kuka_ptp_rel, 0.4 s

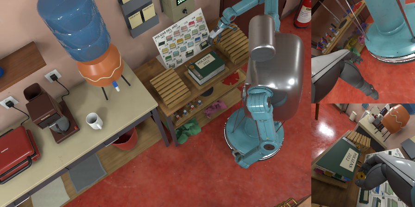R joints 69 94 -70 134 80 -44 6, 399 -313 898, 0 0 -100, 81 59 0, 21, tips 15 28 124, 24 63 125, 6 64 125. L joints -17 14 8 53 83 -39 -127, 104 322 407, -8 12 -99, -57 81 14, 96, tips 15 12 123, 21 -106 124, 4 -106 125. Torso joints 239. Base. Camera 210 914 2327, 28 -41 -87, -94 -28 -17

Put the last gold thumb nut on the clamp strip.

R: PTP_REL {A1 4.55, A2 -17.04, A3 -1.69, A4 -3.91, A5 0.94, A6 -7.00, A7 -6.88}
R: GRIP(6.3)
R: SET_thumb({thumb_x -1.0, thumb_y 0.0, thumb_z -0.5})
L: PTP_REL {A1 0.26, A2 -0.05, A3 0.06, A4 -0.56, A5 0.17, A6 -0.02, A7 -0.43}
SET_torso({t1 1.0})
